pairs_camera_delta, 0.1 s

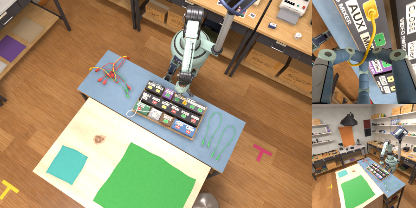R 171 -75 1697, -3 38 92, -98 17 -10, 0, tips 0 -6 132, 5 2 133, -5 2 133. Base. Camera 1626, 2 -38 -92

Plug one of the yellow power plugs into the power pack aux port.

position x=-1 y=-6 z=-1 rotation rx=-0.2 ry=-0.9 rz=-1.8 grip=+29 thumb thumb_x=+0 thumb_y=+22 thumb_z=-20 index index_x=-29 index_y=-16 index_z=-35 middle middle_x=+28 middle_y=-16 middle_z=-34 | base forward=+0 left=+0 turn_left=+0.0
